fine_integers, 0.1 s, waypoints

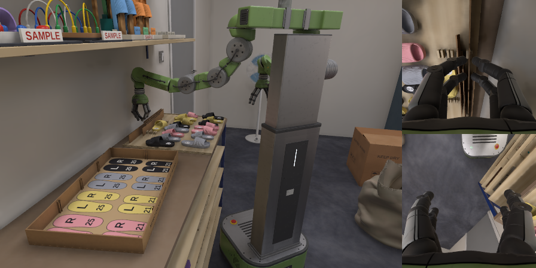R 356 -155 163, 0 0 -100, 0 100 0, 126, tips 18 -74 147, 18 74 147, -18 74 147, -18 -74 147. L 463 623 103, 0 0 -100, 58 82 0, 8, tips 18 12 146, 18 -12 147, -18 -12 146, -18 12 146. Base. Camera -1053 886 575, 86 -37 -36, -39 -92 1
35551,-15537,16279,1,-31399,13,12610,1842,-7383,14667,1842,7365,14673,-1842,7365,14673,-1842,-7365,14673,46295,62315,10267,-9508,-29916,20,834,1843,1237,14612,1842,-1197,14670,-1842,-1179,14631,-1842,1184,14631,0,0,0

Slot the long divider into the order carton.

35628,-15577,16274,0,-31407,-1,12610,1842,-7381,14668,1842,7362,14674,-1842,7362,14675,-1842,-7362,14674,46246,62466,8201,-9502,-29924,8,881,1843,1229,14613,1842,-1245,14617,-1842,-1164,14644,-1842,1165,14643,-23,0,1
